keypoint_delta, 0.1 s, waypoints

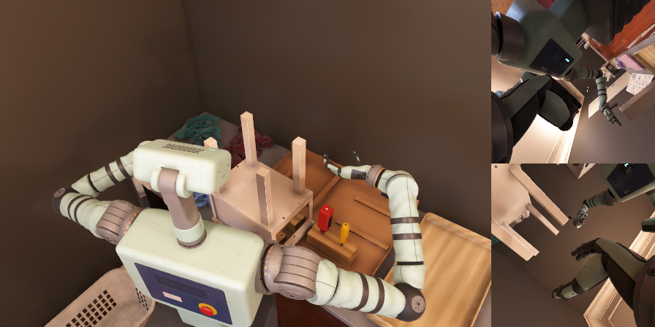R 206 804 844, -21 4 98, -98 -2 -21, 71, tips 12 -3 104, 18 81 105, 3 82 105. L -214 836 853, 100 1 10, -10 1 100, 0, tips 17 -37 68, 15 -40 104, 5 -36 63. Base. Camera 1373, -6 69 72, 100 9 0

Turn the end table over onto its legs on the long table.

R505508496510488499509492506t500500500i500500500m500500500 L501500501499500499499500499t500500500i500500500m500500501 B500500500
